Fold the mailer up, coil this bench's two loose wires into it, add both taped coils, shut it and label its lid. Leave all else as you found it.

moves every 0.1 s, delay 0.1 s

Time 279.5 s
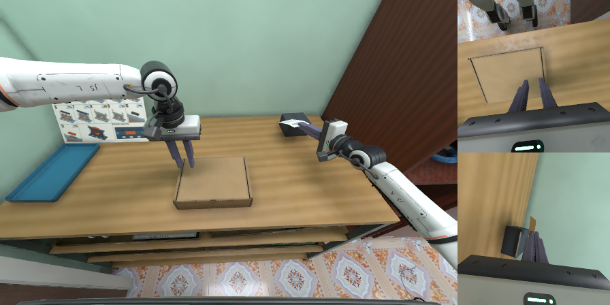C547 R573595380466527590489404525000e616584248 L465597328500600500400500496027e401518291 E500547

R465501474499480499500e517476500
R461499471499479499500e503496498
R455497469500476500500e494509499
R453497467500475500500
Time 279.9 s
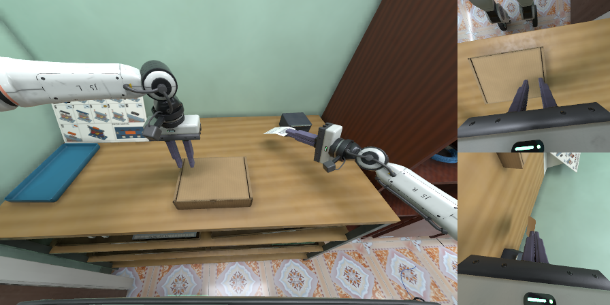C547 R556595368441529575481404522000e624574247 L465597328500600500400500496027e401518291 E500547

R453497466500474500500
R454497465499474500500
R454498465499474500500
R455499464499475499500
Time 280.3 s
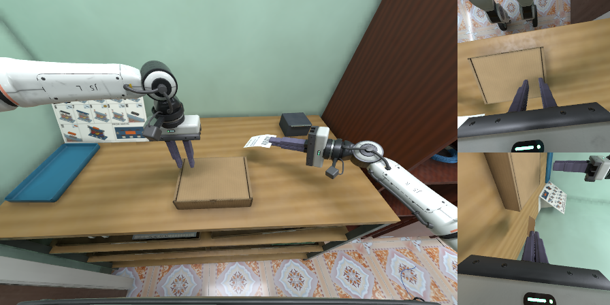C547 R536594353417529547474404514000e619578250 L465597328500600500400500496027e401518291 E500547

R456499464500475499500
R457498464500475499500
R458500465499476499500
R462506471499480499500
